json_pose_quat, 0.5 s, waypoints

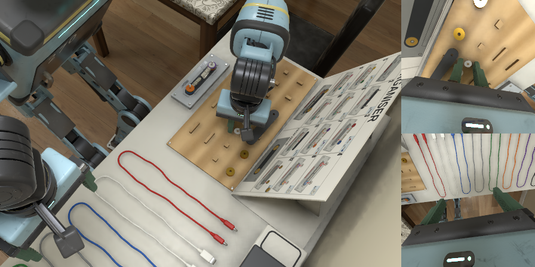R 425 -345 272, 0 1 -100, 0 -100 -1, 110. L 524 56 18, 0 -1 -100, -95 -30 1, 24. Base. Camera 660 -363 813, -23 40 -89, 84 53 2
{"right": {"position": [0.425, -0.345, 0.272], "rotation": [0.004, -1.000, -0.001, -0.001], "gripper": 0.110}, "left": {"position": [0.524, 0.056, 0.018], "rotation": [0.005, 0.806, -0.592, 0.002], "gripper": 0.024}, "base": [0.000, 0.000, 0.000]}

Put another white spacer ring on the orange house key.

{"right": {"rotation": [0.000, -1.000, 0.000, 0.000]}, "left": {"gripper": 0.009}, "base": [0.001, 0.000, 0.000]}
